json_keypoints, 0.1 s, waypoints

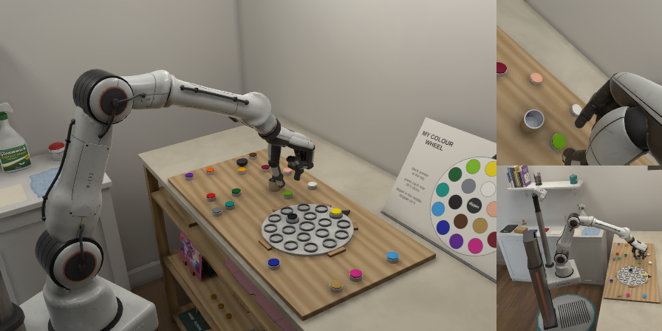R 710 -161 85, -1 -1 -100, 96 -29 0, 23, tips 21 36 176, 22 97 178, 9 63 101, -14 57 92, -30 55 84. Base. Camera -442 -905 805, 71 55 -44, 58 -81 -7
{"arm": {"points": [710.7, -160.8, 204.7, 689.6, -155.2, 84.8, 730.5, -167.5, 84.6], "thumb": [21.3, 36.1, 176.3], "index": [21.6, 97.4, 178.1], "middle": [8.9, 62.9, 100.7], "ring": [-13.9, 56.9, 92.0], "little": [-30.3, 55.3, 83.6]}, "base": [0.0, 0.0, 0.000]}

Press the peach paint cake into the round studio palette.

{"arm": {"points": [770.9, -117.9, 204.3, 751.0, -112.7, 84.2, 791.9, -125.0, 84.5], "thumb": [21.4, 35.9, 176.4], "index": [21.0, 97.1, 178.1], "middle": [8.9, 62.9, 104.2], "ring": [-13.9, 57.1, 92.4], "little": [-30.0, 55.2, 84.1]}}
